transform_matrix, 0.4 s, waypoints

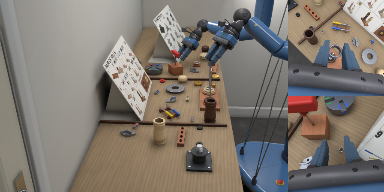R 487 -371 886, 69 18 -70, 26 -97 0, 37. L 526 125 1058, 68 17 -71, 24 -97 0, 31. Base. Camera 1161 1468 1614, -21 -87 -45, -97 25 -4
right matrix: 0.681 0.256 0.686 0.487 0.178 -0.967 0.184 -0.371 0.711 -0.004 -0.704 0.886; gripper: 0.037
left matrix: 0.691 0.235 0.684 0.526 0.166 -0.972 0.167 0.125 0.704 -0.001 -0.710 1.058; gripper: 0.031
base: 0.000 0.000 0.000

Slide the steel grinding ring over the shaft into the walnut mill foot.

right matrix: 0.689 0.240 0.684 0.487 0.168 -0.971 0.171 -0.377 0.705 -0.003 -0.709 0.884
left matrix: 0.682 0.236 0.693 0.524 0.167 -0.972 0.166 0.125 0.712 0.002 -0.702 0.938; gripper: 0.021
